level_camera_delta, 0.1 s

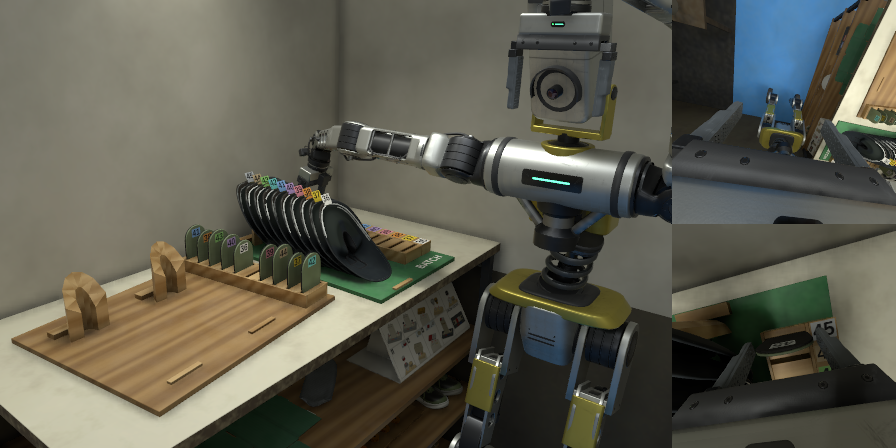R -82 517 1792, -23 96 18, 63 1 78, 85. L 311 97 844, 0 100 0, -78 0 63, 110. Base. Camera 628, 0 31 95, 100 -1 0

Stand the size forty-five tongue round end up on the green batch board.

R500497500500500500505 L500500500 B500500500
